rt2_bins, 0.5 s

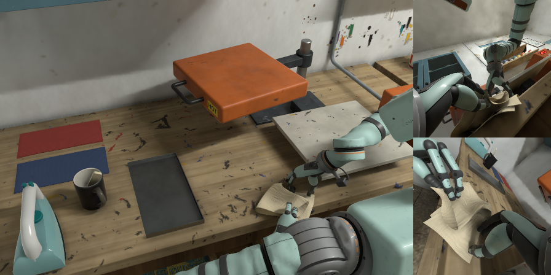R 401 51 14, 0 0 -100, 61 79 0, 32, tips 13 16 105, 18 60 105, 4 61 105. L 329 120 30, 74 -59 -31, -25 19 -95, 0, tips 13 -32 105, 18 -44 106, 3 -44 106. Camera -271 556 832, 75 -24 -61, -32 -95 -1

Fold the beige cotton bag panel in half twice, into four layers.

0 128 128 128 128 128 128 159 128 129 127 128 128 128 128 128 128 131 119 128 124 122 144 255 128 128 128 128 128 128 128 128 128
